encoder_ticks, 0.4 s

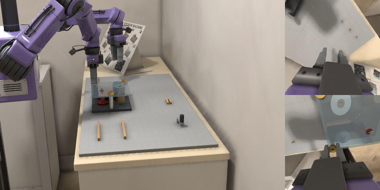R joints 139 0 57 106 -24 -66 99, 366 54 99, 0 0 -100, -10 -100 0, 24. L joints 108 56 82 101 -40 -116 -71, 506 256 143, 0 0 -100, -43 90 0, 39. Torso joints 673. Base. Camera 230 -1585 574, 20 93 -32, 98 -22 -2
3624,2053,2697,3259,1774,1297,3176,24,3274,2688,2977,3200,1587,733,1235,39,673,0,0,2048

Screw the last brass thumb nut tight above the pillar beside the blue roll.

3727,1982,2622,3261,1917,1374,3517,14,3274,2686,2977,3199,1587,733,1235,39,673,0,0,2048
